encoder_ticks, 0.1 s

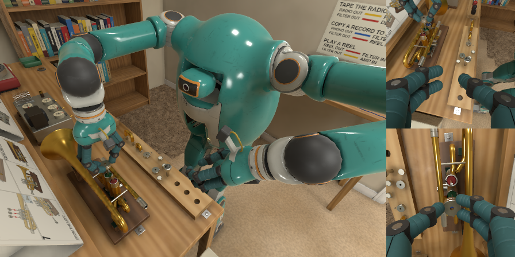R joints 93 28 -62 82 84 -100 72, 481 6 983, 0 -1 -100, 100 -2 0, 15, tips 0 -17 145, 12 15 146, -12 16 147. L joints 34 102 -28 126 -39 46 -152, 355 211 1034, 13 -76 -64, -98 -18 1, 21, tips 0 19 146, 12 -19 147, -12 -18 146. Torso joints 475. Base. Camera 599 397 1397, -58 -51 -63, -69 72 6
3105,2367,1347,2978,3005,910,2869,15,0,-17,145,12,15,146,-12,16,147,2439,3214,1725,3483,1609,2568,319,21,0,19,146,12,-19,147,-12,-18,146,475,0,0,2048

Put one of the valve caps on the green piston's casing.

3103,2363,1345,2971,3001,914,2865,1,0,-7,142,12,10,144,-12,7,144,2439,3213,1725,3482,1608,2568,320,21,0,20,146,12,-19,147,-12,-19,146,475,0,0,2048
